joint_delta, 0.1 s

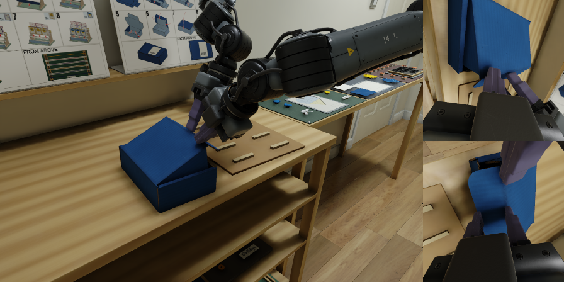R joints 34 20 -62 86 -47 -67 20, 507 -63 127, 42 -3 -90, 90 -6 43, 40. L joints 35 10 -32 55 -65 -22 88, 547 1 138, 9 -66 -74, -3 -75 67, 0. Torso joints 689. Base. Camera 913 476 423, -57 -69 -44, -78 62 3

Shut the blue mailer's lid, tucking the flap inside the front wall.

R517498492478517518484500 L498502502503502499503540
